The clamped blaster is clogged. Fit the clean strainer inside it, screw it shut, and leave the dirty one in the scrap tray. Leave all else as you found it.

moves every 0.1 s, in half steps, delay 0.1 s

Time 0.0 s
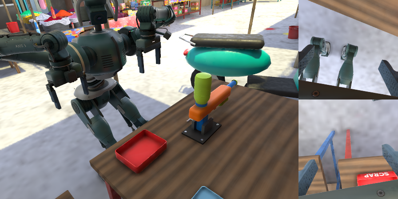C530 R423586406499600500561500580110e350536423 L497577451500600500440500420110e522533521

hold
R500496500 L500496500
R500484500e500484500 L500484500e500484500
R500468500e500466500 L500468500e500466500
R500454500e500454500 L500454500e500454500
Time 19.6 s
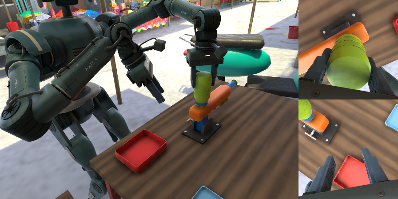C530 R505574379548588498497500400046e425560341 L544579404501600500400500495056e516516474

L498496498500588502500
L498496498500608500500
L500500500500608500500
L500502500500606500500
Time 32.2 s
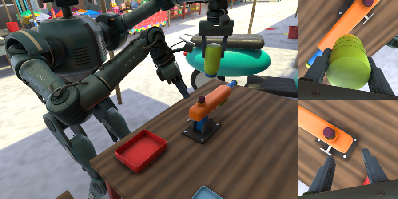C530 R528582396548588498497500400046e446561356 L558561427500600500403500526056e520511492

R550522535
R531514522
R514506509 L500500500
hold
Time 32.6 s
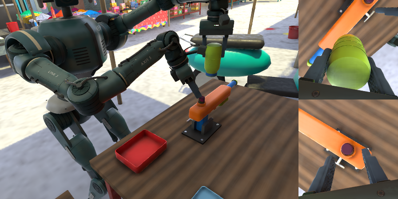C530 R539587404548588498497500400046e454561366 L558561428500600500404500526056e520511493

hold
hold
R506514499
R512526498
R516534497
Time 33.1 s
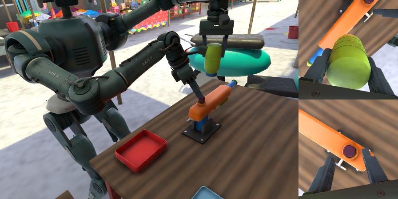C530 R540587404548588499497500400046e454561366 L558561428500600500404500526056e520511493

R516530497498500500460
R510518498498502500460
R504506499500502500460
R500500500502500500464
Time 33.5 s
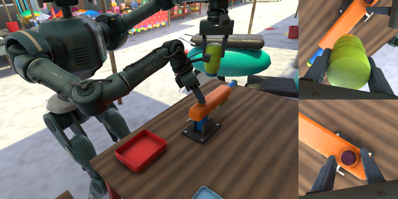C530 R543593404548588498496499400036e455563368 L558561428500600500404500526056e520511493

hold
R500500500500500500500
hold
hold
hold
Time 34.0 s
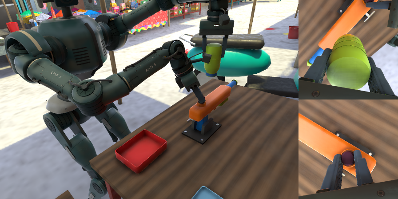C530 R543594404548588498496500400021e455563368 L558561428500600500404500526056e520511493

R500484500
R498466500
R491450498500502500500
R480448494
R454466483500506500500
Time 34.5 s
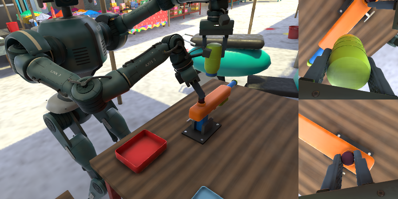C530 R542588404548588498496500400021e455561368 L558561428500600500404500526056e520511493

R429492473500508500500
R411518465500510502500
R403534462500512502500
R398546461500512502500
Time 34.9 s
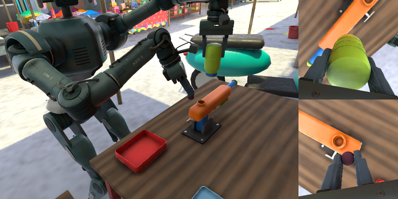C530 R530584399548588495490500400021e448562359 L558561428500600500404500526056e520511493

R398550461500512502500
R403552462500512502500
R403558464500512502500
R408564465500512502500
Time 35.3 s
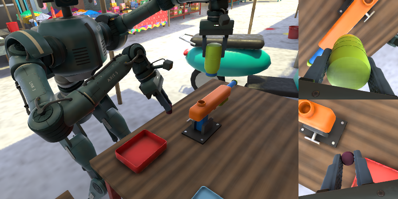C530 R509593391547588491482500402021e431569348 L558561428500600500404500526056e520511493

R409568465500512502500
R416570468500512500500
R425570472500510500500
R443554479500508500500
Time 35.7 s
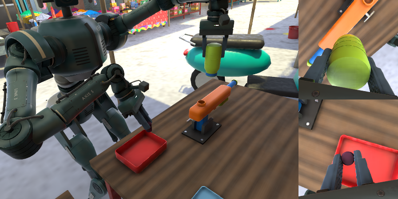C530 R490607384546588487473500404021e412575341 L558561428500600500404500526056e520511493

R462534485500506502500
R482518493
R493508497
hold
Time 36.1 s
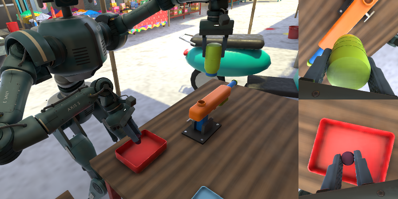C530 R481615381545588485469500405021e401576340 L558561428500600500404500526056e520511493

hold
R500514500500500498500
R500530500
R500542500
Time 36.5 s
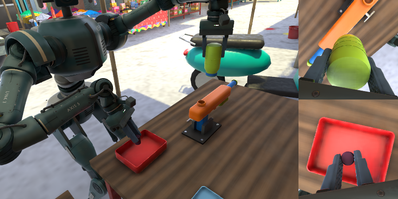C530 R481616381545588485469499405021e401577340 L558561428500600500404500526056e520511493

R500542500502500500500
R502532502
R500522500
hold
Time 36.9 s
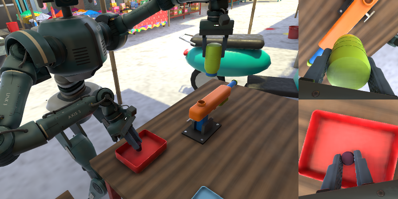C530 R481624381546588486469500405021e399580341 L558561428500600500404500526056e520511493

hold
hold
R500500500500500500526
R500498500
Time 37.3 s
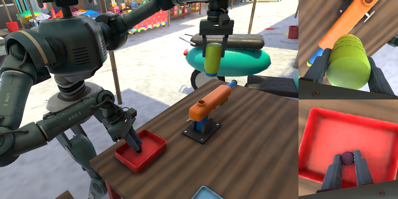C530 R481626381546588486469500405021e398580341 L558561428500600500404500526056e520511493

R500484500
R502468500
R504452497e507490496
R506444491500502500500
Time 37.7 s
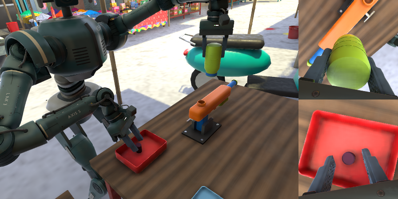C530 R481622381546588486469501405047e399579341 L558561428500600500404500526056e520511493

R522452469500506500500
R542468443500508500500
R556488424500510500500
R563500416500510500500
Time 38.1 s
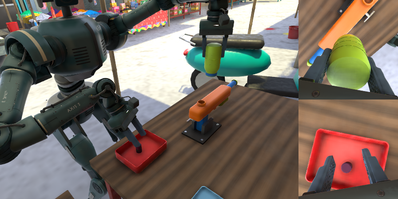C530 R486613374545588484466501406047e401575339 L558561428500600500404500526056e520511493

R566504411500512498500
R568506409498512498500
R566508410498512500500
R568508409500512500500
